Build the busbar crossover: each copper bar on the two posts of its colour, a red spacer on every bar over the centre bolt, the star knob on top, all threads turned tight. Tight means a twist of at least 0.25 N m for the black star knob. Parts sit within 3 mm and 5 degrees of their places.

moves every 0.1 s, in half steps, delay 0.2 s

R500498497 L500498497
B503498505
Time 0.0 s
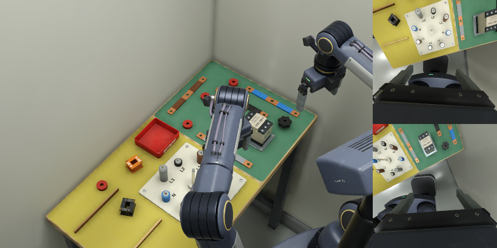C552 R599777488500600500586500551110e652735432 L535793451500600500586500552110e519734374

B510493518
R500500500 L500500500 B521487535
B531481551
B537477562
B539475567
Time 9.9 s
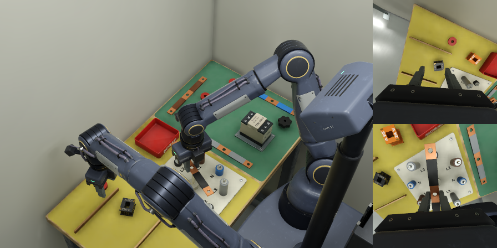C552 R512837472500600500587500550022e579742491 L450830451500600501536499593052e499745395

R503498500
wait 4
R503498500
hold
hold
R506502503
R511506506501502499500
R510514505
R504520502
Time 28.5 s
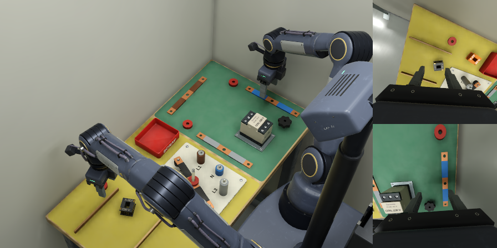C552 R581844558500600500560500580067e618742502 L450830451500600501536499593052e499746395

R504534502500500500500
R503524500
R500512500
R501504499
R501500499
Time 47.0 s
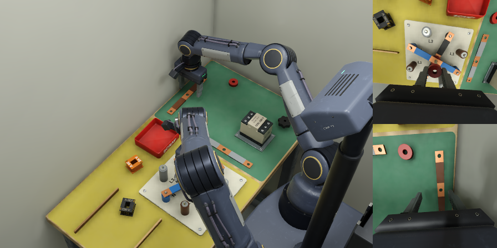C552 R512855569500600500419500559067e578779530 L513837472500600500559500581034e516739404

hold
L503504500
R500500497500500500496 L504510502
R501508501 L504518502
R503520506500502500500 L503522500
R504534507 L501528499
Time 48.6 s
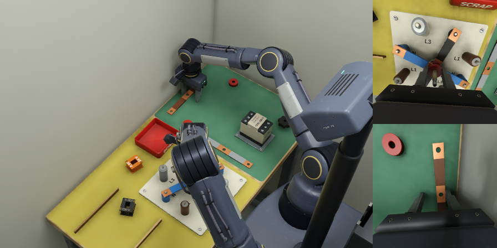C552 R512866570500600500420500560046e577784532 L514854473500600500559500581034e514743414

hold
hold
hold
L500500497500500500515
hold
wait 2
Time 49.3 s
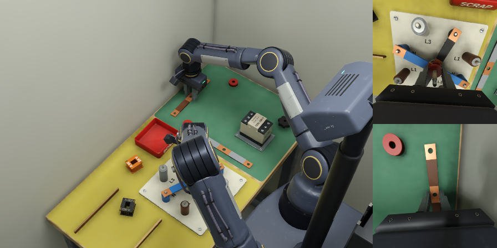C552 R512866570500600500420500560022e577784532 L514854473500600500558500581034e514743414

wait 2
R500490497 L501490499
R502474496 L501474499
R505442493 L499446496
R507410490501500501500 L493416490501500499500
R508390482 L478406474501500499489
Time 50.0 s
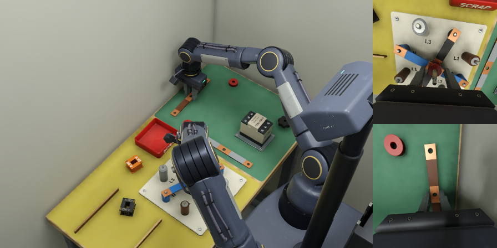C552 R512864570501600500420501560022e577783532 L514852473500600500559500581049e514743413

R508388468500498500500 L458420449
R506400445500494500500 L438446430499502499500
R503420418500492500500e529444473 L427472418
R503450400500490500500 L424490412
R499474387500488500500 L423494411499502501500
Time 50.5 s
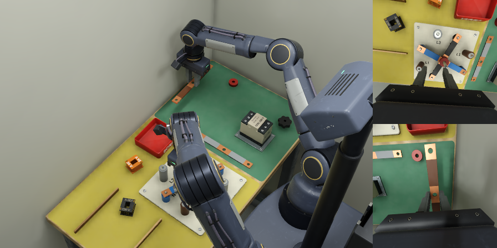C552 R514841566500600500419500559022e582769526 L507834466501600501559499581040e515737395

R499490384500486500500 L427494418
R498496382499486499500 L432496424
R498498382499486499500 L443496435
R498498382500488500500 L457496450
R499498384500488500500 L470496465500502500500
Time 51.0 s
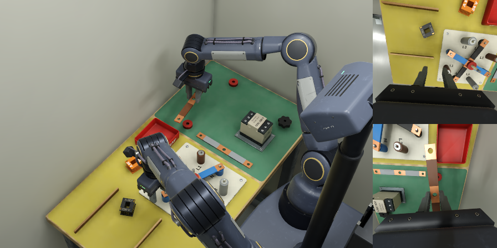C552 R514833535500600501413500549022e589756518 L486831442501600500560499580038e515736379

R499498381500486500500 L480498475
R499498384499486501500 L489498485
R498498382497486500500 L495498491
R499498390499488499500e477494483
R499498395500488500500
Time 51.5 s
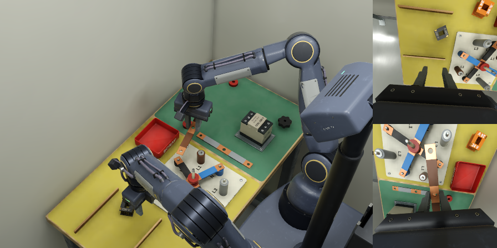C552 R514833505500600501408499538022e588750511 L478831433501600500561499579038e516736375

R501498409500490500500
R500496421500492500500
R500500441500494500500
R499506455499494501500
R501514472
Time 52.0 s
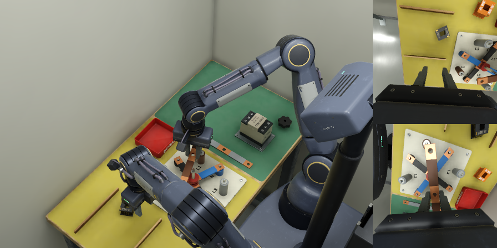C552 R513833479500600501404500529022e582748505 L478830433501600500561499579038e516736375

R502516485
R503514494
R501510499
R501506501
hold
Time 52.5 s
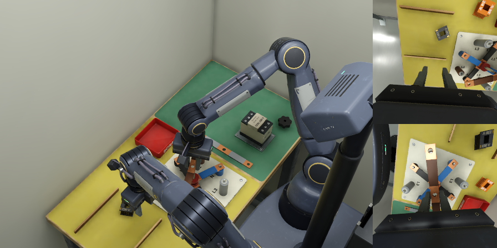C552 R513836472500600500404500527022e578749504 L478830433501600500561499579038e516736375

R503500500
hold
hold
hold
hold
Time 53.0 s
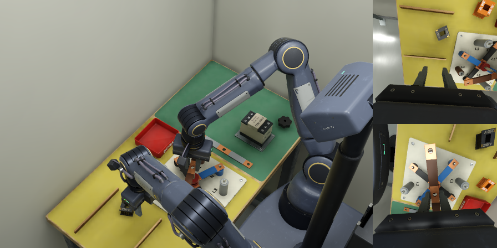C552 R513838472500600500404500527022e578749504 L478830433501600500561499579038e516736375

hold
L503500500
R503498500
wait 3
R504504502
R504512502
R504520502
R504526499
R504532499
R501538499
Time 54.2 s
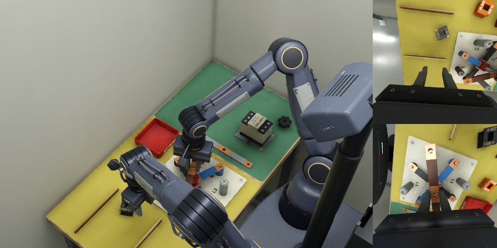C552 R513840473500600500404500527022e577750505 L478831433501600500561499579038e516736375

R501536499
R501530499
R503520500500500500500
R503512500
hold
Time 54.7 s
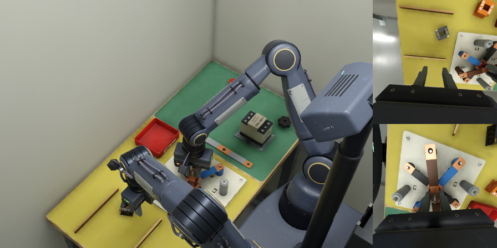C552 R513850473500600500404500527022e573753505 L478831433501600500561499579038e516736375

R501500499
hold
hold
R501500499500500500515
hold
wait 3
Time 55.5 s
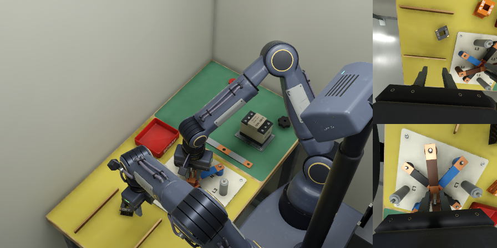C552 R513851473500600500404500527026e572753506 L478831433501600500561499579038e516736375

hold
R503490500500500500515
R503474500
R501448504500502500500
R499422514500506500500
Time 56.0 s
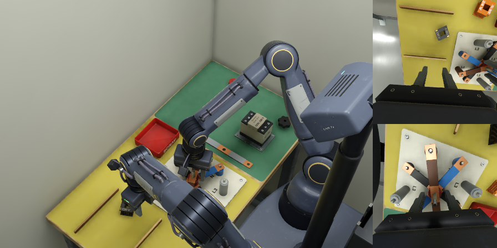C552 R514850473500600500404500527052e573753506 L478831433501600500561499579038e516736375

R499416537500514500500
R497436565500526500500
R495466586500534500500
R493484599500538500500e520508522
R493496599500540500500
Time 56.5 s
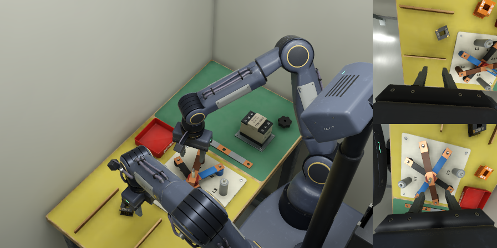C552 R513834482500600500408500539052e582748505 L478831433501600500561499579038e516736375

R495500595500538500500
R495500597500540500500
R495500597501540499500
R493502593503538500500
R493504596501538501500
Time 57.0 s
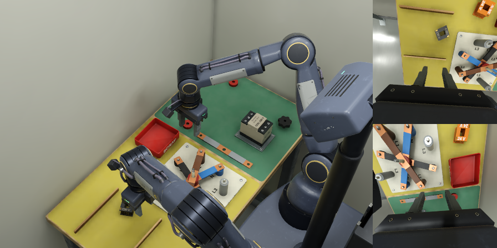C552 R510833508500600499428501569052e585751510 L478831433501600500561499579038e516736375

R495520592501536501500
R495546586500534500500
R495566565500526500500
R498576542500518500500
R501566518503508500500
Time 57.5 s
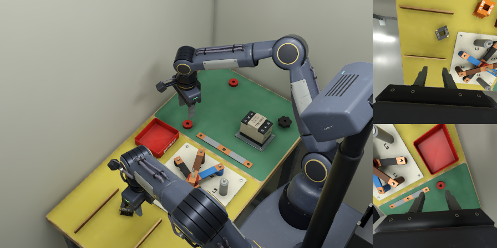C552 R508837530500600499451501587052e582757515 L478831433501600500561499579038e516736375

R501552504
R500538500
R501524499
R501512499
R501506499
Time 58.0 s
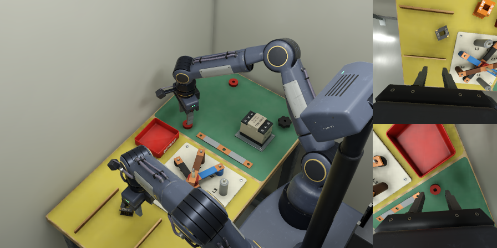C552 R508854536501600500459500591052e578763520 L478831433501600500561499579038e516736375

hold
hold
hold
R506508500
R507520502499502501500
R508534503
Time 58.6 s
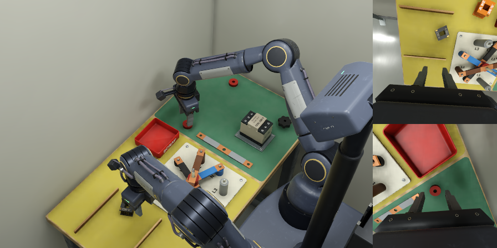C552 R508856536501600500458500591052e577764520 L478831433501600500561499579038e516736375

R507540502e498522515
R506536500
R503524500
R501510499
R501504499 L501498499
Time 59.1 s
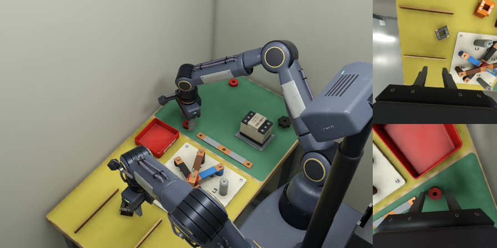C552 R509864537500600499459501591052e577768523 L478831433501600500561499579038e516736375

hold
R501500499500500500460
R501500499500500500460
R501498499500500500460
hold
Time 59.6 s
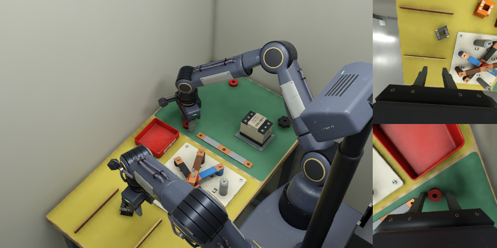C552 R509866537500600499459501591052e576769523 L478831433501600500561499579038e516736375

R501498499501500501460
R501498499501500501490
R501498499500500500490
R500498500500500500490
hold
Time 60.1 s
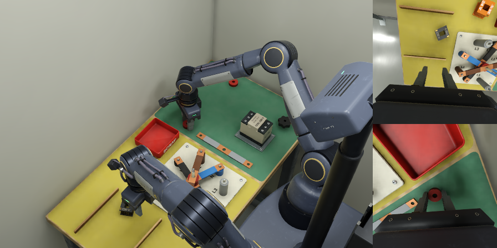C552 R509866537500600500459500591034e576768523 L478831433501600500561499579038e516736375

hold
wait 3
R501484499
R501464499
R501432499
R502406496
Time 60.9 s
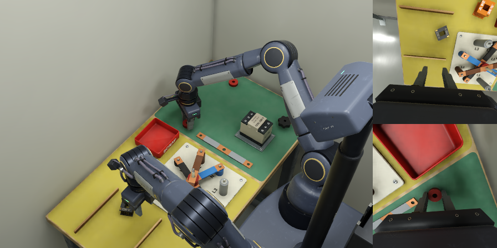C552 R509864537500600500459500591034e577768523 L478831433501600500561499579038e516736375

R502396485500502500500
R503398470499506499500
R505412446499512499500
R506430421500518500500
R507458401500522500500
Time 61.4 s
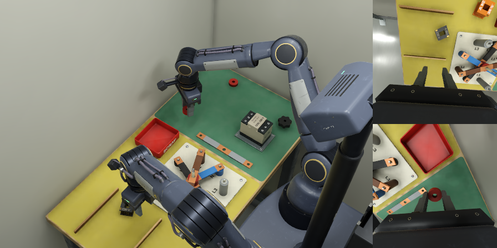C552 R509840533500600500462500592034e582758517 L478831433501600500561499579038e516736375

R508480394500524500500
R509494391499526499500
R509498389499526499500
R509500389500526500500
R510498393500524500500
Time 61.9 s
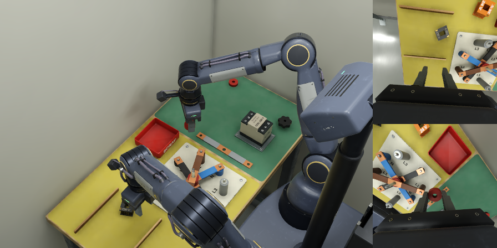C552 R511832507500600500482500598034e585748507 L478831433501600500561499579038e516736375

R510498401500522500500e491488476
R506498415500520500500
R506500427499518501500
R505500441497514500500
R503504456500510500500
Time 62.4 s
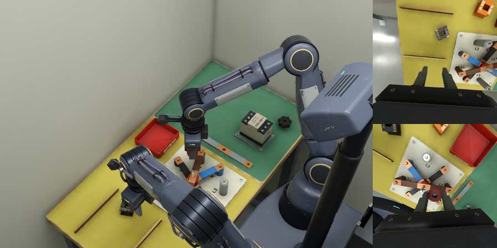C552 R513832481500600501503499600034e583744499 L478831433501600500561499579038e516736375

R504510469500508500500
R504514483
R503516492
R503512497
R503508500
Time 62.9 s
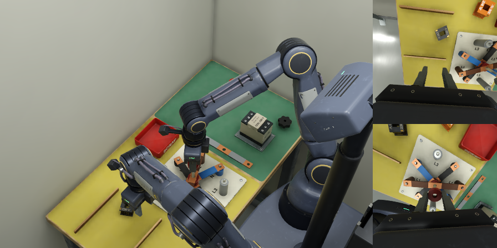C552 R513835473500600500510500600034e581743495 L478831433501600500561499579038e516736375

hold
hold
hold
R500506500
R500514500
R503522500
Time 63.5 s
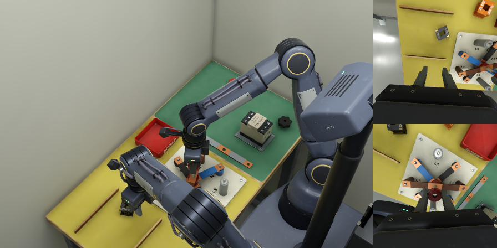C552 R514837473500600500510500600034e580743495 L478831433501600500561499579038e516736375

R503526500
R503532500
R503536500
R503534500
R501528499
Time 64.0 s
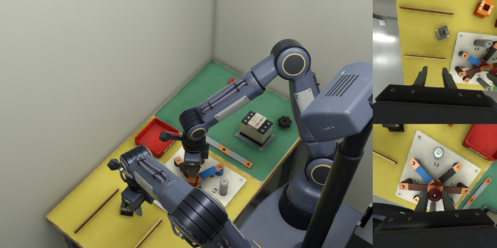C552 R513843473500600500510500600034e577745496 L478831433501600500561499579038e516736375

R501522499
R501514499
hold
hold
R503500500500500500515
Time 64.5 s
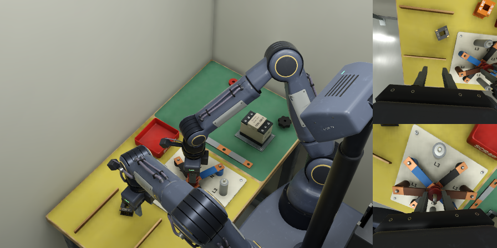C552 R513850473500600500510500600034e574747496 L478831433501600500561499579038e516736375

hold
hold
hold
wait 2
R501496499500500500503
R501482499
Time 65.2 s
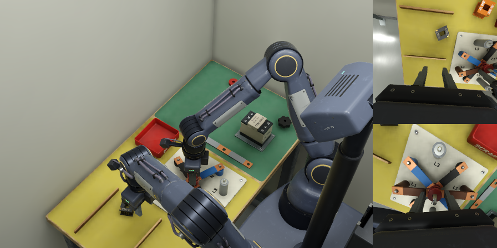C552 R514850473500600500510500600049e574747496 L478831433501600500561499579038e516736375

R501464501
R507438513501506499500
R512420527501512499500
R519430553501522501500
R528456578500532500500
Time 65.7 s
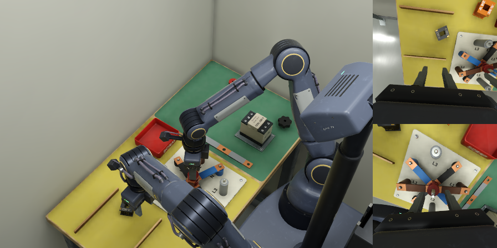C552 R514841475501600500513500599052e577745496 L478831433501600500561499579038e516736375

R532480590500538500500
R533492595500538500500 L504498502
R533498595500538500500 L514500512500500503500
R532500593500538500500 L524500526
R532500593501538499500 L542500551
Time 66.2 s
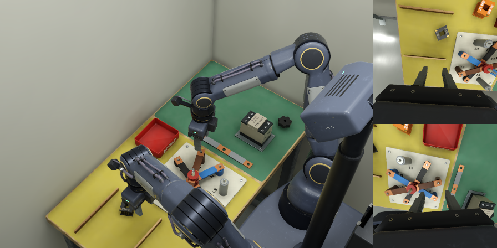C552 R520832493500600500538500592052e591741498 L478831433501600500561499579038e516736375

R533500592501538499500 L558500572
R534498593501538501500 L572502584
R533498595501540501500 L574502586
R532498590500538500500 L573500585501500501500
R532500593501538499500e506514524 L574502586
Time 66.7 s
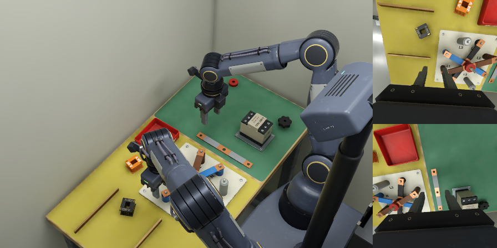C552 R528833518500600500567500574052e597741501 L490831448500600500561500579038e515736383

R533498595501538499500 L576502588
R533498595501540501500 L573502588
R532498590501540501500 L573500588
R532498590500538500500 L573502585
R532498590500536500500 L572502584
